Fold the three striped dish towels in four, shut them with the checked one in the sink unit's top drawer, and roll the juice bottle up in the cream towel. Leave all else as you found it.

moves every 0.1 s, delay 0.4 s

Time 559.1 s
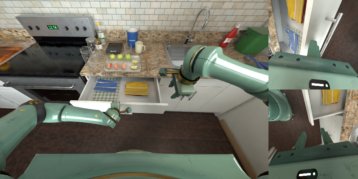C552 R543591316500597524500476597050e611556284 L469646327501573568500568427000e401582287 E500552

L495501533512499501500e510501505
L495501532512499501500e511501506
L495501533512499500500e512502505
L495500531511500500500
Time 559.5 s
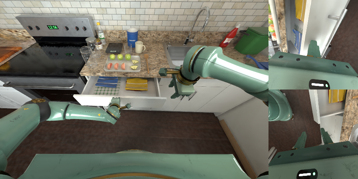C552 R543591316500597524500476597050e611556284 L468647339501562578499578438000e403582288 E500552

L496500520
L497500508502499500500
hold
hold
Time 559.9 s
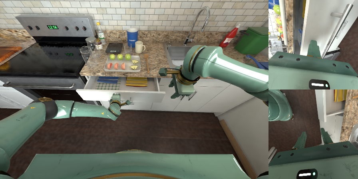C552 R543590316500597524500476597050e611556284 L467647353501546589500589454000e408583290 E500552

hold
hold
hold
L501501500
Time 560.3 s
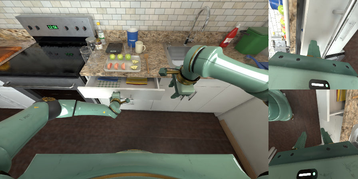C552 R543591316500597524500476597050e611556284 L466647358500541591500591459000e409583290 E500552

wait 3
L500499500
R500502499
R500505500e502497501 Le497503502
R500508500e504496503 Le495506503
R500510500e503498503 L500499500e493508503
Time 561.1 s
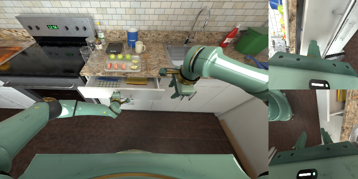C552 R543591316500597524500476597050e611556284 L466647358500541591500591459000e410583290 E500552

R500512500e503502503 L499498501e493508503
R500515499e502506503 Le492510503
R500517499e502509504 Le492512504
R500518500e502511504 Le492513505
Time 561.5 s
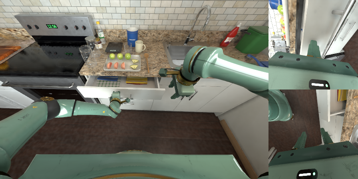C552 R543591315500597524500476597050e612552284 L466645357500541591500591459000e409582290 E500552

R500519500e502513505 Le492514505
R500520500e502514505 Le492515505
R500521500e502515505 Le492516505
R500522500e502516505 Le492516505
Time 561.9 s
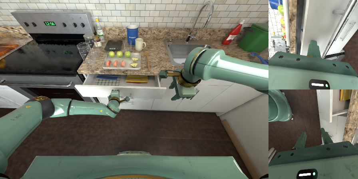C552 R543591313500597524500476597050e613548283 L466638355500541591500591459000e405579289 E500552

R500521500e501516505 Le493516505
R500521499e501515506 Le494516506
R500520499e501515506 Le494517506
R500519500e501515507 Le494517506
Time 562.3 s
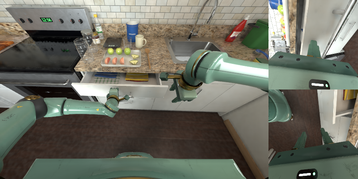C552 R543591310500597524500476597050e614545282 L466628352500541591500591459000e401577288 E500552

R500518500e501514506 Le495517506
R500516499e501512506 Le496515505
R500513499e500510505 L501500501e498513504
R500511499e500508504 Le498511504
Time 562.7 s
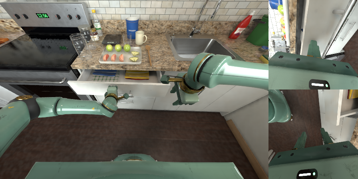C552 R543591306500597524500476597050e615542281 L466619348500541591500591459000e398574287 E500552

R500509500e500506503 L501501501
R500507500e501503502
R500504499e499500502
R500501499501500500500e500499501
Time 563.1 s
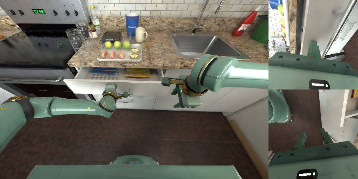C552 R543590303500597524500476597050e615540280 L466612345500541591500591459000e396573286 E500552

Re500499500
hold
hold
L500501502
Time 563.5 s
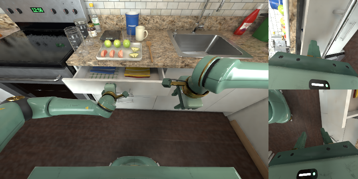C552 R543590301500597524500476597050e615539280 L466609344500541591500591459000e395573285 E500552

L500502511503500500500
L499503522505500500500
L498504529506500500500
L498505530505500500500
L497505528505500500500e507495508
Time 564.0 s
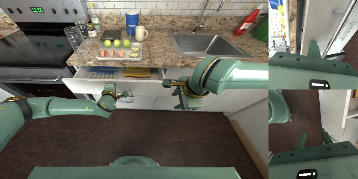C552 R543590301500597525500475597050e615539280 L466609344500541591500591459000e395573285 E500552

R500500500 L497505527506500500500e508495508
L497504527506500500500
L497504526505499500500
L496504524503499500500
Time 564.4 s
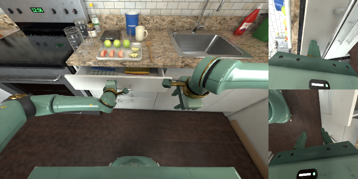C552 R543590301500597525500475597050e615539280 L466609354501533594500594467000e397573287 E500552

L497503521
L497502519501499500500
L497502518
L497502517501500501500
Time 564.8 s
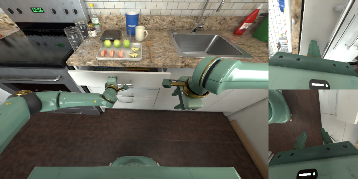C552 R543590301500597525500475597050e615539280 L465610365501525597500597475000e401571290 E500552

L497503517e507495506
L497503518501499500500e508495506
L496503518
L496503518
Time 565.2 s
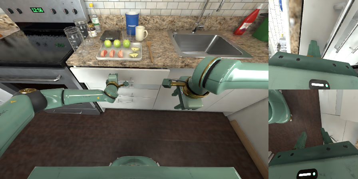C552 R543590301500597525500475597050e615539280 L465611372501523597501597477000e404571292 E500552

L497502516500500500500
L497502511
hold
L498501502500499500500
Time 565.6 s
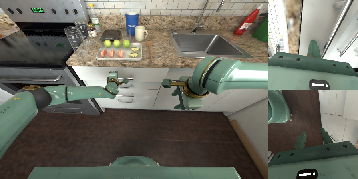C552 R543590301500597525500475597050e615539280 L465611379501521598500598479000e407569294 E500552

L498501501
hold
L498501502
L498501505
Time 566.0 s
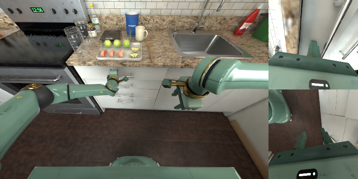C552 R543590301500597525500475597050e615539280 L465612383501521598500598479000e408569295 E500552

L498501509
L498501511
L498501511
L499500509
L500499507
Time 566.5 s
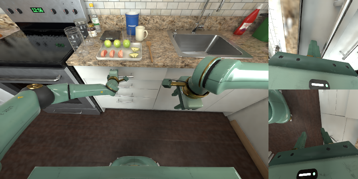C552 R543590301500597525500475597050e615539280 L465612384501521598500598479000e409569296 E500552

L500500504
hold
hold
L500499492
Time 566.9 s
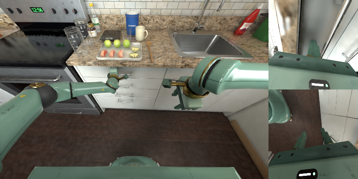C552 R543590301500597525500475597050e615539279 L464612388501521598500598479000e411568296 E500552

L500498480e489500495
L500497471e484501493
L499493468500500499510e482501492
L497489466496498496500
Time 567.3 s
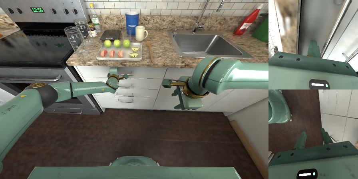C552 R543590301500597525500475597050e615539280 L464612389501521598500598479000e412569297 E500552

L495485464492496492510
L494482461490496489500
L494479459490496489510e477495487
L494478459490496489500e479494488
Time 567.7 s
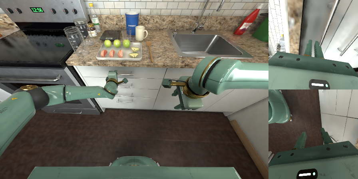C552 R543590301500597524500476597050e615539279 L464610378501521598501598479010e405569294 E500552

R500500500 L494478459490496489510e481495488
L494478459489495489500e483496488
L494479461490495490500e486496490
L496487475494497494500
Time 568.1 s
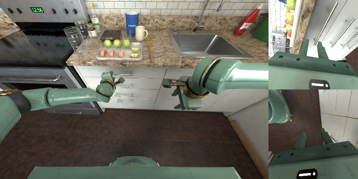C552 R543590301500597524500476597050e615539279 L461602359500536593517592465030e395568288 E500552

hold
L500500499
hold
hold
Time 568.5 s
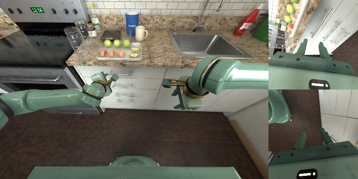C552 R543590301500597524500476597050e615539280 L459593343501549587533582454040e387566284 E500552

hold
L500499499
hold
L500499499500500499500
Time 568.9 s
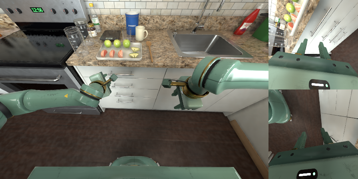C552 R543590301500597524500476597050e615539279 L458593342501550587533582453040e387565283 E500552

L500499500
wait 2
B500500499
B501498494
B502495487
B502493480
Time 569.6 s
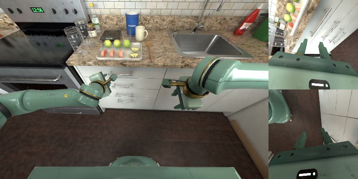C552 R543590301500597524500476597050e615539279 L458593342501550587534581453040e387565283 E500552

B502491473
B503488467
B504485461
B505483454
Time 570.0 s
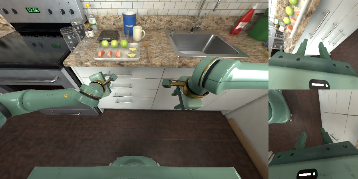C552 R543590301500597524500476597050e615539280 L458593342501550587534581453040e386565282 E500552

B505481447
B505480443
B506478437
B507476433
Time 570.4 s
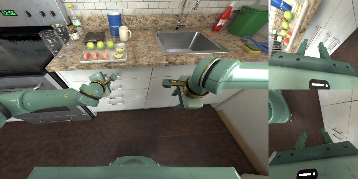C552 R543590301500597525500475597050e616539279 L459593342501550587534581453040e387565283 E500552

B507474429
B507472425
B507471421
B507471419
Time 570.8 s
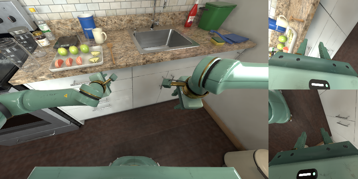C552 R543590301500597525500475597050e612539282 L458593342501550587534581453040e384565280 E500552

B507470417
B507469415
B507469416
B508469415
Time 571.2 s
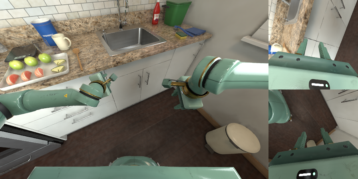C552 R543590301500597524500476597050e615539279 L458593342501550587534581453040e387565283 E500552

B508469414
B507469415
B507470417
B507471419
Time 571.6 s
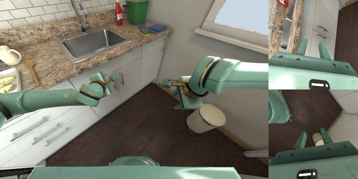C552 R543590301500597524500476597050e611539283 L458593342501550587534581453040e382565279 E500552

B507472422
B507472425
B507473428
B506475432
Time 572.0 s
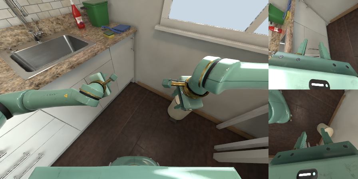C552 R543590301500597524500476597050e611539282 L458593342501550587534581453040e383565279 E500552

B506477436
B506479441
B505481448
B504483453
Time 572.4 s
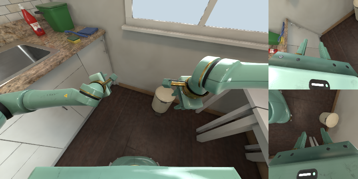C552 R543590301500597524500476597050e612539282 L458593342501550587534581453040e383565280 E500552

B504485459
B504487465
B503490471
B502493478
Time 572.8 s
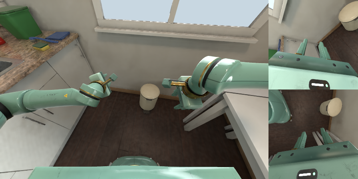C552 R543590301500597524500476597050e613539281 L458593342501550587534581453040e384565280 E500552

B502495485
B501497492
hold
B501500497
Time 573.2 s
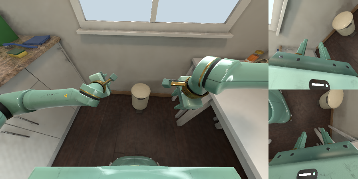C552 R543590301500597524500476597050e614539280 L458593342501550587534581453040e385565282 E500552

B503501494
B505502491
B506502488
B508502485
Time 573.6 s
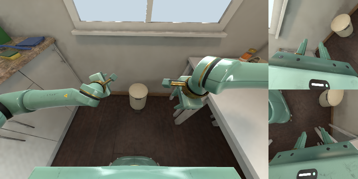C552 R543590301500597524500476597050e615539279 L458593342501550587534581453040e386565283 E500552

B509503482
B511504479
B513504476
B514504473
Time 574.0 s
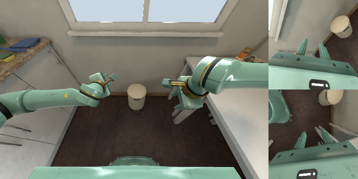C552 R543590301500597524500476597050e615539280 L458593342501550587534581453040e386565282 E500552

B515504469
B516505467
B518506464
B520506462
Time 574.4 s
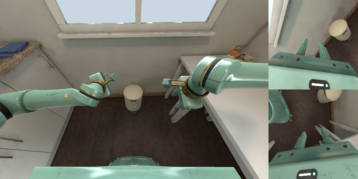C552 R543590301500597525500475597050e616539279 L458593342501550587534581453040e387565283 E500552

B521506460
B522506458
B522506456
B523506454
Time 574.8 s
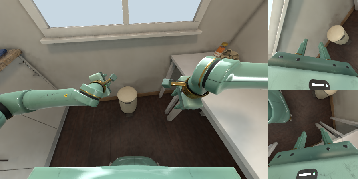C552 R543590301500597525500475597050e615539280 L458593342501550587534581453040e386565280 E500552

B525507451
B526507450
B526507449
B527507447
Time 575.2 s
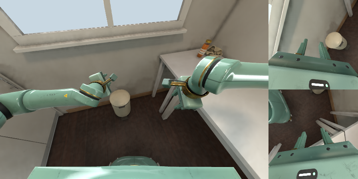C552 R543590301500597524500476597050e615539279 L458593342501550587534581453040e387565283 E500552

B527508446
B528508446
B529508445
B529508444
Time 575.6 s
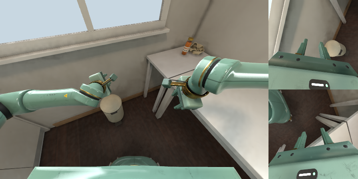C552 R543590301500597524500476597050e614539280 L458593342501550587534581453040e386565279 E500552

B529508442
B529507443
B529507443
B529508444
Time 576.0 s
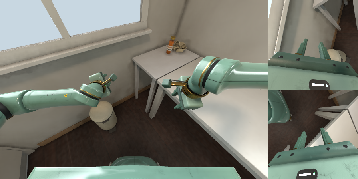C552 R543590301500597525500475597050e614539280 L458593342501550587534581453040e386565279 E500552

B530508443
B529508444
B528508444
B528508444
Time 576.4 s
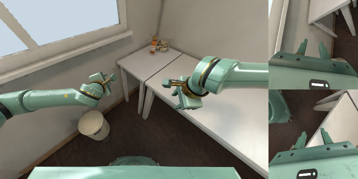C552 R543590301500597525500475597050e614539280 L458593342501550587534581453040e385565279 E500552

B528507446
B527507448
B526507449
B525507450
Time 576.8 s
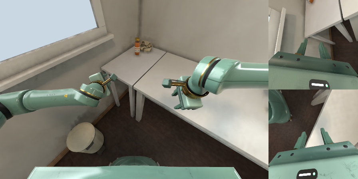C552 R543590301500597525500475597050e614539281 L458593342501550587534581453040e385565279 E500552

B525507452
B524507453
B523506455
B522506457
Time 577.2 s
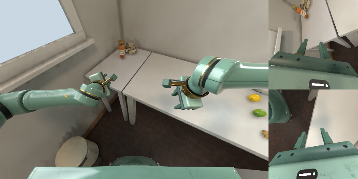C552 R543590301500597524500476597050e614539280 L458593342501550587534581453040e386565280 E500552

B521506459
B519506462
B518505464
B517505468
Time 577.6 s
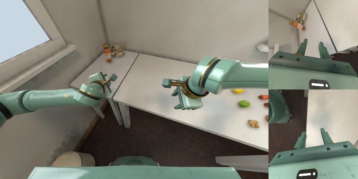C552 R543590301500597525500475597050e615539280 L458593342501550587534581453040e386565280 E500552

B516505470
B514504472
B512503475
B511503479
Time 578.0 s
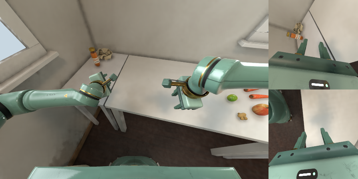C552 R543590301500597524500476597050e615539280 L458593342501550587534581453040e386565281 E500552

B510503481
B508503484
B506502487
B504501491
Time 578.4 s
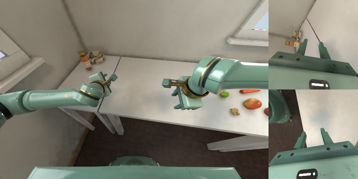C552 R543590301500597524500476597050e615539280 L458593342501550587534581453040e386565281 E500552

B503501494
hold
hold
hold
